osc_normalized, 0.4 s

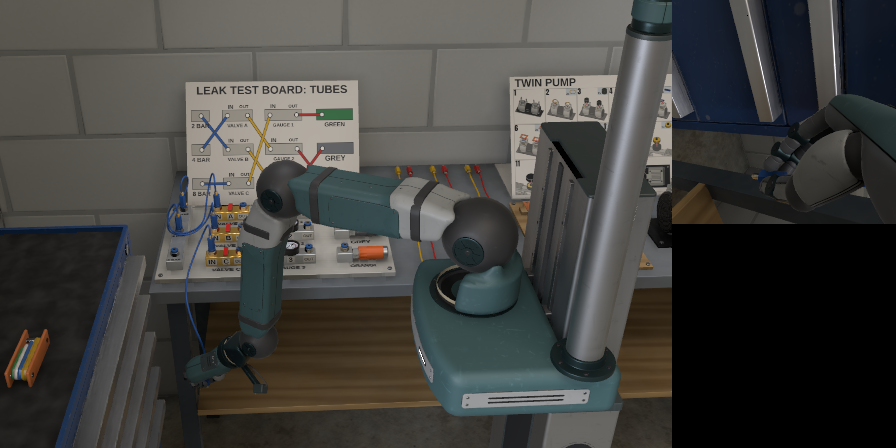R 537 -302 606, 6 -58 -81, 99 14 -3, 5, tips 16 35 124, 24 53 125, 6 56 125. Base. Camera 345 1038 1797, -5 -85 -52, -100 6 0

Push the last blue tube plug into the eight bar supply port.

[0.018, 0.010, 0.536, 0.023, -0.005, 0.004, 1.00, 0.000, 0.006, -0.003, 0.000, 0.000, 0.000, 0.002, -0.008, -0.004, 0.000, 0.000, 0.000]
